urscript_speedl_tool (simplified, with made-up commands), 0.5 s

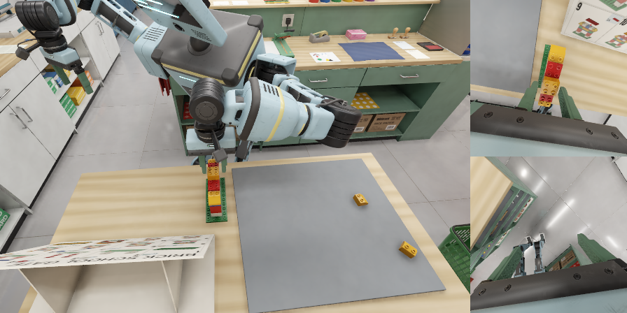R -534 405 702, 0 100 0, -87 0 49, 110. L -55 469 392, 0 100 0, -100 0 -8, 41. Base. Camera 625, 0 73 68, 100 0 0

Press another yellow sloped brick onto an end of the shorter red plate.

right: speedl(in_tool([0.000, 0.000, 0.000, 0.00, 0.00, 0.00]), a=5)
right: rq_move(0)
left: speedl(in_tool([0.073, -0.181, -0.010, 0.00, 0.00, 0.31]), a=5)
left: rq_move(161)
set_base([0.000, 0.000, 0.000])
